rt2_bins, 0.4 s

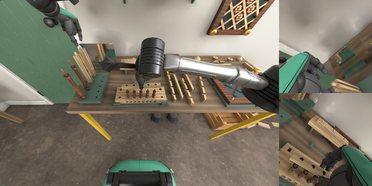R 467 -7 122, 4 1 -100, 100 1 4, 12, tips 15 32 124, 24 59 125, 6 60 125, -10 42 56, -22 41 51. L 656 293 230, 5 9 -99, -100 0 -5, 20, tips 15 -22 125, 15 -71 126, 6 -44 74, -10 -40 66, -21 -39 60. Base. Head 0 38. Camera 182 0 421, 62 0 -78, 0 -100 0

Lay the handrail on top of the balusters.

0 125 128 125 128 128 128 254 128 128 128 128 128 128 128 128 128 128 128 128 128 128 128 128 128 128 128 128 128 200 128 128 128 128 128 128 128 128 128 128 128 128 128 128 128 128 128 128 128 128
